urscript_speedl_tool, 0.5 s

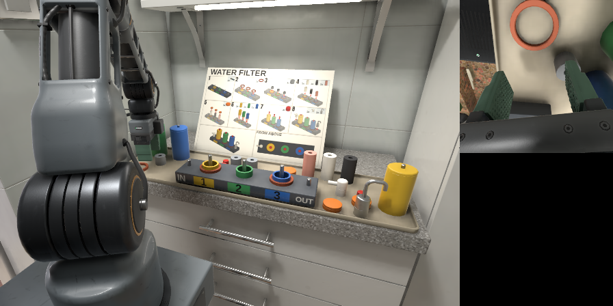R -237 299 700, 0 100 0, 4 0 100, 65. Camera 364, -1 40 91, 100 2 0

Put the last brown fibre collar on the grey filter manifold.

speedl(in_tool([0.052, 0.021, 0.050, 0.00, 0.00, -0.60]), a=5)
rq_move(78)
